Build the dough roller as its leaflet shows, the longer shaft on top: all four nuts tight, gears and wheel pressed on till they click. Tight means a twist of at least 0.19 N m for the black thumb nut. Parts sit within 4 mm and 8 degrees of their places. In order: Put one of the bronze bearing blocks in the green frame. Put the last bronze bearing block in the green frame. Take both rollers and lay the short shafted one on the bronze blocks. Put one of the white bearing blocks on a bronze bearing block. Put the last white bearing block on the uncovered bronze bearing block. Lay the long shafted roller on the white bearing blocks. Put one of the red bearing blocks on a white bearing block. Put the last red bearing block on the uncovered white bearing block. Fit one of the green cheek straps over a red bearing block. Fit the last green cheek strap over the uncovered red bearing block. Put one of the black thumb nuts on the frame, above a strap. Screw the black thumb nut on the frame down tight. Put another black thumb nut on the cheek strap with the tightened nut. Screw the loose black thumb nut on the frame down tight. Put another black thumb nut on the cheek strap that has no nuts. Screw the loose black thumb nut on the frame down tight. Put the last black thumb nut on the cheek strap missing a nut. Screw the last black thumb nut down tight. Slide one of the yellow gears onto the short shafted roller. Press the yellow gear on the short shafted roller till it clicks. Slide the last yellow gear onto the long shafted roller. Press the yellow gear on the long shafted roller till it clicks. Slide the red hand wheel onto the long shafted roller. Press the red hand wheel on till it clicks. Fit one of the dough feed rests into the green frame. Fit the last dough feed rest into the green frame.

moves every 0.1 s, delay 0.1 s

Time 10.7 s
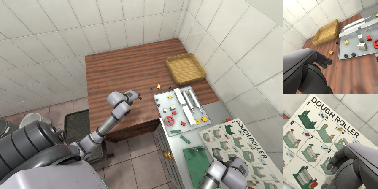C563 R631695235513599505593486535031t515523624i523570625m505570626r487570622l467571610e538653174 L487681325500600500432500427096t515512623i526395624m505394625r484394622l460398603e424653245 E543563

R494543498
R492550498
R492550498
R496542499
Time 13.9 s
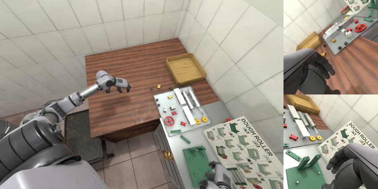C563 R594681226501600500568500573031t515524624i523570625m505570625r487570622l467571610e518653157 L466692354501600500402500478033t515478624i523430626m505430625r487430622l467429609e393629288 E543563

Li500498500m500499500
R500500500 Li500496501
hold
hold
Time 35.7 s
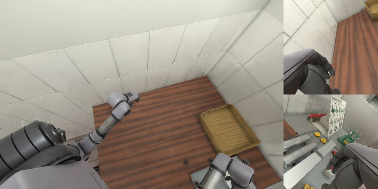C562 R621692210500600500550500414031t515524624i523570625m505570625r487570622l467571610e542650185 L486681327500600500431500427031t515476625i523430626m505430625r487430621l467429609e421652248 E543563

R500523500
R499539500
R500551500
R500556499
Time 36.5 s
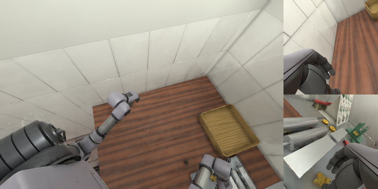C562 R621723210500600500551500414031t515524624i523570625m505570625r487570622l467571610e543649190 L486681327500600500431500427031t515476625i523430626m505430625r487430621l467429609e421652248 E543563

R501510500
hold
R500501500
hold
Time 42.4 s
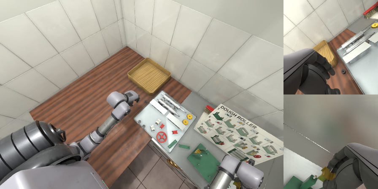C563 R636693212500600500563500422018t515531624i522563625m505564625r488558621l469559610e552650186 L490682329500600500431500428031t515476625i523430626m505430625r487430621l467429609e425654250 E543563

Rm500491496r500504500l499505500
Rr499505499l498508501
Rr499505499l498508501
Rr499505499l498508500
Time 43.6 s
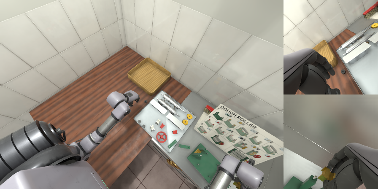C563 R636693212500600500563500422018t515531624i522564625m505564625r487576622l466577609e552650186 L490683329500600500431500428031t515476625i523430626m505430625r487430621l467429609e425654250 E543563

R496512500499501500500
R496517499498501500500
R497518499
R499515500
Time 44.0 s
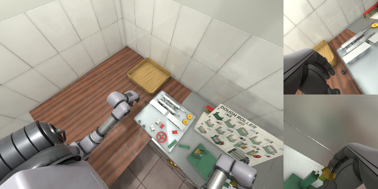C563 R635699212500600498562498422018t515531624i522563625m505564625r487576622l466577609e551651187 L490683329500600500431500428031t515476625i523430626m505430625r487430621l467429609e425654250 E543563

R500513500
R500513500
R500518500
R500522500
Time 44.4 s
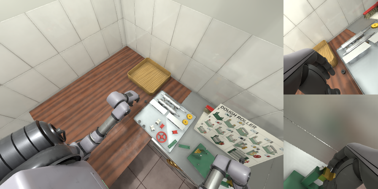C563 R635706212500600498562498421018t515531624i522563625m505564625r487576622l466577609e550651188 L490683329500600500431500428031t515476625i523430626m505430625r487430621l467429609e425654250 E543563

R500525500500500499500
R501525500
R500523500
R500518500
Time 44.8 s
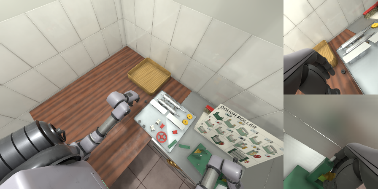C563 R635717212500600497562498421018t515531624i522563625m505564625r487576622l466577609e551650190 L490683329500600500431500428031t515476625i523430626m505430625r487430621l467429609e425654250 E543563

R500512500
R501506500
hold
hold
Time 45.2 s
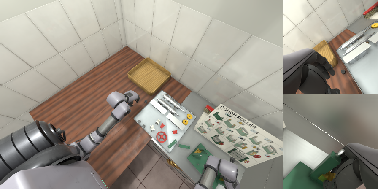C563 R635722212501600498562498421018t515531624i522563625m505564625r487576622l466577609e552650192 L490683329500600500431500428031t515476625i523430626m505430625r487430621l467429609e425654250 E543563

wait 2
Lt499501500i500498500m500499500
Lt499509501i501489502m500494501r500505498l500502500
Lt499521501i502480502m500482502r501518486l503515495
Lt500530499i503471499m500471501r502529466l506531480
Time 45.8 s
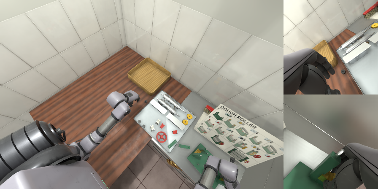C563 R635722212501600498562498421018t515531624i522563625m505564625r487576622l466577609e552650192 L490683329500600500431500428040t515480625i523424627m505427626r487433620l467430609e425654250 E543563

Lt501528497i502475497m500470499r501524456l506531462
Lr500512464l503517460
Lt500508498r500502478l500504473
Ll500499487
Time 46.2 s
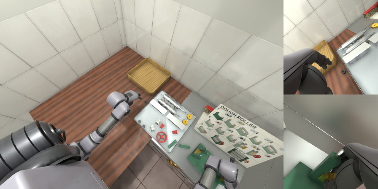C563 R635722212501600498562498421018t515531624i522563625m505564625r487576622l466577609e552650192 L490683329500600500431500428096t515511623i526395625m505395626r489460573l473463568e425654250 E543563

Lr500500495l500500494
R500500500t502513496i499492497m500495498 L503501504500499500500t500492502i500503501m500503500r500500498
Rt499500500i500499500m500499500 L508503511500497500500t500488502i499506501m500507500
Rt500499500i500501500m500501500r500501500l500501500 L517507522500494500500t500486501i499509501m500510500
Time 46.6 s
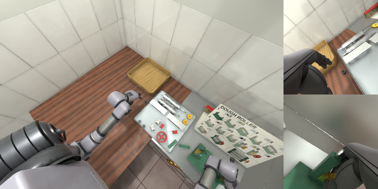C563 R635722212501600497562498421018t515531624i522564625m505564625r487576622l466577609e552650192 L490683331500600500432500427096t515509624i526396625m505395625r489460566l473463560e426655251 E543563

L525511534500490500500t500488500i499510500m500511500
R500497500t500500499i500501500m500501500r500502500l500502500 L531512542500488500500t500491500i499510500m500511500
R500494501i500501500m500501500r500502500l500502500 L532512544501488500500t500491500i499510500m500511500
R500485500t500496500i500504500m500504500r500505500l499504500 L528511537501489500500t500493500i499511500m500511500
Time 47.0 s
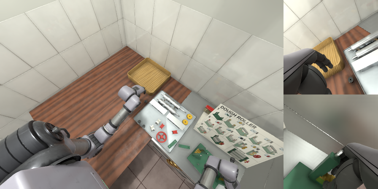C563 R635721212501600497562498421021t515529623i522565625m505566625r486578622l465579609e552650192 L502688346500600499443500418070t515494625i524409626m505409625r489460566l473463559e440656260 E543563

R500471500i500504500m500504500r500503500l499503500 L521509527501492500500t500495500i499509500m500505500
R500459500t500496501i500504500r500501500l500501500 L511505515501496500500t500497500i500503500m500505500
R498452500500499501500r500498500l500498500 L504502506t500501500m500501500
R495453502500494501500r500497500l501497500 Lt500494499i500503499m500505499r500500499l500500499
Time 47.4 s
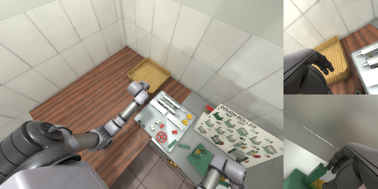C563 R635707212501600498562498422029t514525624i522569625m505569625r486581622l465582609e550651189 L509691356500600500452500412055t515487625i524418626m505417625r489460566l473463559e451654268 E543563

R489462504500486501500t501499500r500497500l501497500 Lt500501500i500502500m500501500l500499500
R482475507500479501500r500497500l501497500 Lt500496500i500502500m500503500
R477485509500473501500r500497500l501497500 Lt500501500m500500501l500500501
R474491511500468500500r500497500l501497500 Lr500500501
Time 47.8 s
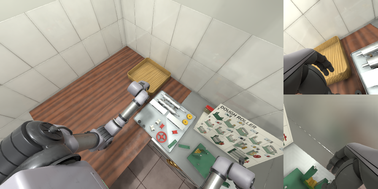C563 R630693214500600498575498434031t515524624i523570625m505570625r486578622l465578609e545653183 L509691356500600500452500412052t515486624i523420626m505420625r489460566l473462559e452654268 E543563

R473493511500467500500r500497500l501497500 Lm500499500
R473493512500467501500r500497500l501497500
R473492512501466501500r500497500
R473493511501467501500r500497500l501497500
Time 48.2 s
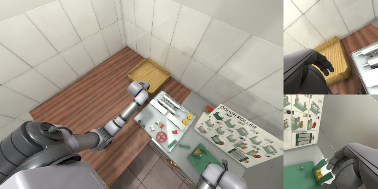C563 R618688220501600498599499484031t515524624i523570625m505570625r487573622l466574609e531656175 L509691356500600500452500412052t515486624i523420626m505420625r489460566l473462560e452654268 E543563

R473493511501467501500r500497500
R474493512501467501500
R474493511501467501500
R474493511501468501500
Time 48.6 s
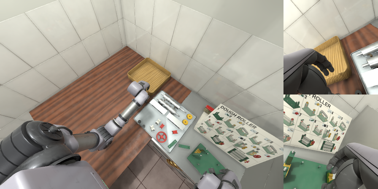C563 R606685225501600499595500533031t515524624i523570625m505570625r487570622l467572609e522656168 L509691356500600500452500412052t515486624i523420626m505419625r489460566l473462560e452654268 E543563

R475493510500469501500
R480495509500475501500
R487497506501483501500
R492498503501489501500
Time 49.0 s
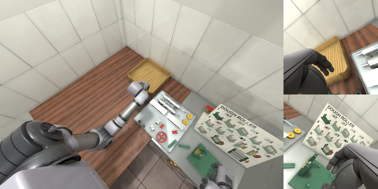C563 R596682229501600500574500568031t515524624i523570625m505570625r487570622l467571609e519655163 L509691356500600500452500412052t515486624i523420626m505419625r489460566l473462560e452654268 E543563

R496499501 L500500500
hold
hold
hold
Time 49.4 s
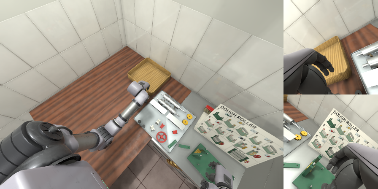C563 R595682229500600500569500573031t515524624i523570625m505570625r487570622l467571609e519654161 L509691356500600500452500412052t515486624i523420626m505419625r489460566l473462560e452654268 E543563

B503500496
B511497482
R501500501 B523493464
B532489450
B538487440
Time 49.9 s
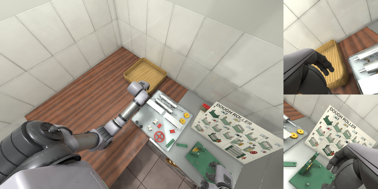C563 R593683224500600500570500572031t515524624i523570625m505570625r487570622l467571609e517655157 L509692352500600500451500413052t515486624i523420626m505419625r489460566l473462560e451655265 E543563

B538487439
B535488444
B528490457
B517494474
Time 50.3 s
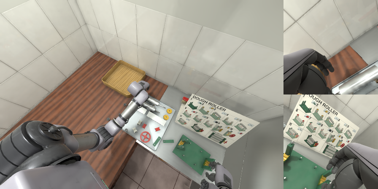C563 R594682224500600501570500571031t515524624i523570625m505570625r487570622l467571609e518654156 L511690351500600500450500413052t515486624i523420626m505419625r489460566l473462560e452654265 E543563

hold
hold
hold
hold
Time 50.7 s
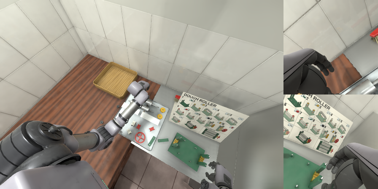C563 R592681226500600500568500573031t515524624i523570625m505570625r487570622l467571609e518653157 L506690352500600500452500412052t515486624i523420626m505419625r489460566l473462560e449653264 E543563

hold
hold
L500510500
L500522501
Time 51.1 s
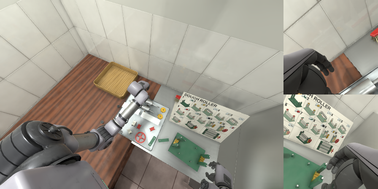C563 R593681226500600500568500573031t515524624i523570625m505570625r487570622l467571609e518653157 L506690352500600500452500412052t515486624i523420626m505419625r489460566l473462560e449653264 E543563

L499539501
L499552501
L499558500500499500500
L499554501
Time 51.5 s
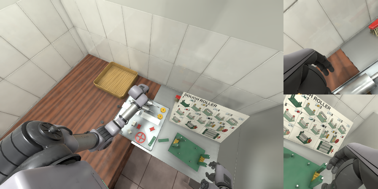C563 R593681226500600500568500573031t515524624i523570625m505570625r487570622l467571609e517653157 L506705352500600500452500412052t515486624i523420626m505419625r489460566l473462560e449654264 E543563

L499545501
L500532500
L500520500
L500510500
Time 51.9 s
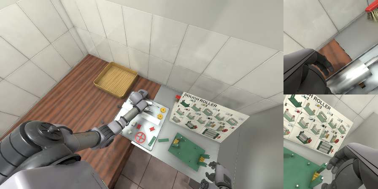C563 R593681226500600500568500573031t515524624i523570625m505570625r487570622l467571609e517653157 L506725352500600500453500412052t515486624i523420626m505419625r489460566l473462560e452653266 E543563

L500504501
hold
L500500500
hold
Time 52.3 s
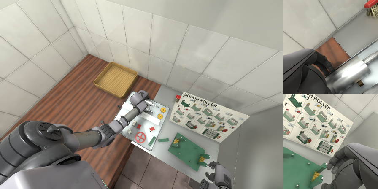C563 R593681226500600500568500573031t515524624i523570625m505570625r487570622l467571609e518653157 L506727353500600500453500412052t515486624i523420626m505419625r489460566l473462560e452652267 E543563

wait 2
Lt500496500i500504500m500504500
Lt500495500i500505500m500505500
Lt500499500i500505500m500505500
Lt500501500i499506500m500505500
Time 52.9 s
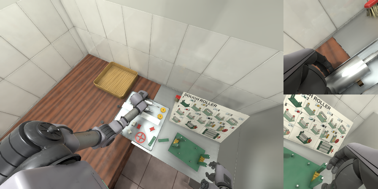C563 R593681226500600500568500573031t515524624i523570625m505570625r487570622l467571609e518653157 L506728353500600500453500412048t515485624i523423626m505422625r489460566l473462560e452652267 E543563

Li499506500m500505500
Li499506500m500505500
Li499506500m500505500
Li500501500m500505500
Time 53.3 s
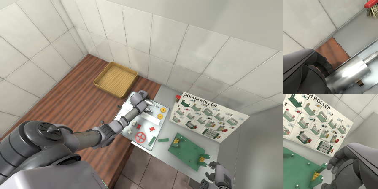C563 R593681226500600500568500573031t515524624i523570625m505570625r487570622l467571609e518653157 L506727353500600500453500412043t515487624i523429626m505428625r489460566l473462560e452652267 E543563

Lm500505500
Lt500489499i499507498m500504498r500500499l500500499
Lt502469493i499517495m500513494r500500497l500500498
Lt504452484i498525492m500521490l500500497
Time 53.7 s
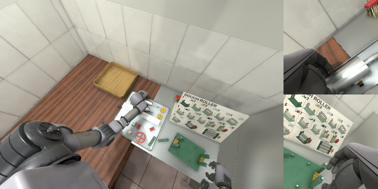C563 R593681226500600500568500573031t515524624i523570625m505570625r487570622l467571609e518653157 L506727353500600500453500412041t515487624i522431626m505431626r489460566l473462560e452652267 E543563

Lt506448480i498527490m500524489r500500497
Lt506448479i498528489m500525488r500500497l500500498
Lr500500497l500500498
Lr500500497l500500498
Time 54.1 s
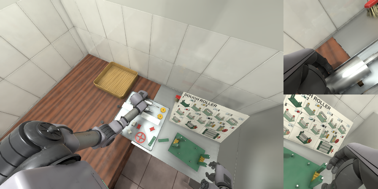C563 R593681226500600500568500573031t515524624i523570625m505570625r487570622l467571609e518653157 L506727353500600500453500412037t514484624i522432626m505432625r489460562l473462557e452652267 E543563

L500497499r500500497l500500498
L499493498
L496482494500502500500t507449478i498529489r500499497l500499498
L491469488500504500500
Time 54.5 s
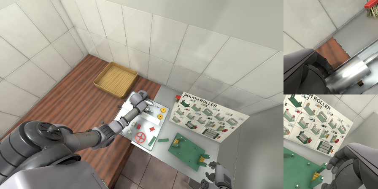C563 R593681226500600500568500573031t515524624i523570625m505570625r487570622l467571609e518653157 L505727352500600500453500412037t514484624i522432626m505432625r489460559l473462554e452653267 E543563

L486457482500506500500
L482447475500508500500r500499499l500499498
L480444471500509500500
L479445469500509500500
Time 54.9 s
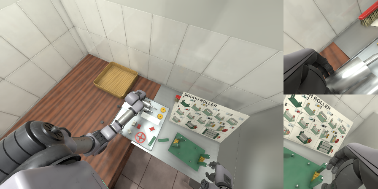C563 R593681226500600500568500573031t515524624i523570625m505570625r487570622l467571609e518653157 L500711344500600500446500416037t514484624i522432626m505432625r488459557l473461553e441655257 E543563

L479447469500509500500r500498499l500499499
L480450471500509500500
L483457476500507500500
L488469484499505500500
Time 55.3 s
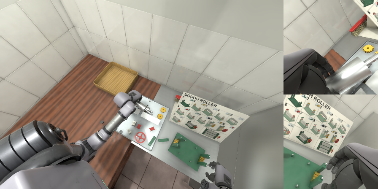C563 R593681226500600500568500573031t515524624i523570625m505570625r487570622l467571609e518653157 L490689330500600501435501424037t514484624i522432626m505432625r488457556l472460551e428654247 E543563

L493481491499503500500
hold
hold
hold
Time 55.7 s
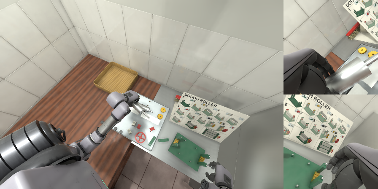C563 R593681226500600500568500573031t515524624i523570625m505570625r487570622l467571609e518653157 L487681325500600500432500427037t514484624i522432626m505432625r488457555l472460551e423653245 E543563

hold
Rt500499501i500502501m500501500
Rt500491502i501510502m500506501r500495497l500498500
Rt500479502i502522502m500518502r502479485l503485496
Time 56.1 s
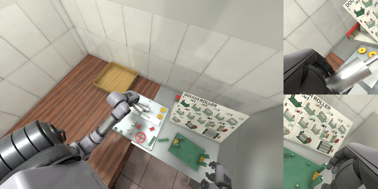C563 R593681226500600500568500573033t515523625i523571626m505570625r487570622l467571609e518653157 L487681325500600500432500427037t514484624i522432626m505432625r488457555l472460551e423654246 E543563

Rt500470499i503530499m500529501r502472467l506469479
Rt500473497m500530499r501476454l506468461
Rt500483497i501514497r500490460l503483460
Rt500492498r500499478l500496474 Lt509449478m500525488
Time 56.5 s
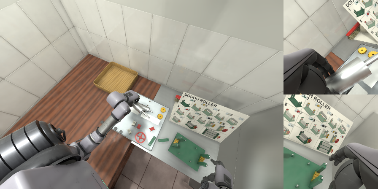C563 R593681226500600500568500573094t515493624i526602626m505601627r489539581l473537580e518653157 L487681325500600500432500427037t514484624i522432626m505432625r488457555l472460551e423654246 E543563

Rr500501492l500501487
hold
R503501502499502502500t500503501i499495501m500497500r500500499
R508504505497506504500t500506501i499491501m500493500
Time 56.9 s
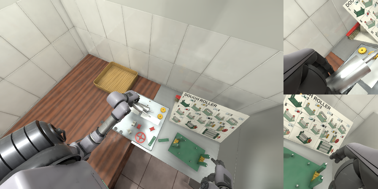C563 R593681226500600500569500573096t515488623i526605624m505606626r489540567l473537560e517653157 L487681325500600500432500427037t517484625i522432626m505433625r488457555l472460551e423654246 E543563

R517508511495512508500t500510501i499489501m500490500
R527513517492519513500t500511501i499489500m500489500 Lt504448478m500523489
R533515519490524516500t500511500i499490500m500489500
R534515520489525517500t500511500i499489500m500489500
